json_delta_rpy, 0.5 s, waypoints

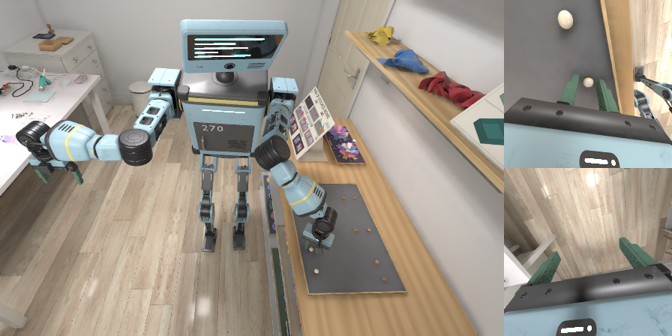R 376 -580 227, 0 0 -100, 0 100 0, 110. L 511 391 24, 0 0 -100, -48 -88 0, 34. Base. Camera 1035 61 969, -72 6 -69, 1 100 8

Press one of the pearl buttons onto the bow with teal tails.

{"right": {"position": {"x": 0.0, "y": 0.0, "z": -0.1}}, "left": {"position": {"x": -0.1, "y": 0.0, "z": 0.0}, "grip": 0.00}}
